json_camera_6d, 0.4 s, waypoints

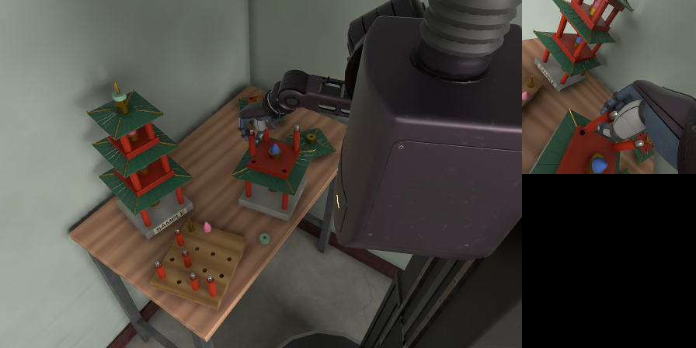R -22 -92 989, -3 67 74, -85 -40 33, 10, tips 13 28 104, 20 51 105, 5 51 105, -8 36 47, -19 36 42. Base. Camera 1703, 0 -68 -74
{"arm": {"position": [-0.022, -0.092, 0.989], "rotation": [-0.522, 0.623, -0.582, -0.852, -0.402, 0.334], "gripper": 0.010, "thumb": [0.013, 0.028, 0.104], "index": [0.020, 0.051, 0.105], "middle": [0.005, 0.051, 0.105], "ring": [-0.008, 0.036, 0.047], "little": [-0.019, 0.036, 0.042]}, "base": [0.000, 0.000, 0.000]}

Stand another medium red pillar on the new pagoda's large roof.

{"arm": {"position": [-0.021, -0.086, 1.002], "rotation": [-0.541, 0.616, -0.573, -0.841, -0.417, 0.346], "gripper": 0.000, "thumb": [0.013, 0.038, 0.101], "index": [0.019, 0.046, 0.103], "middle": [0.005, 0.045, 0.102], "ring": [-0.008, 0.036, 0.046], "little": [-0.018, 0.036, 0.042]}, "base": [0.000, 0.000, 0.000]}
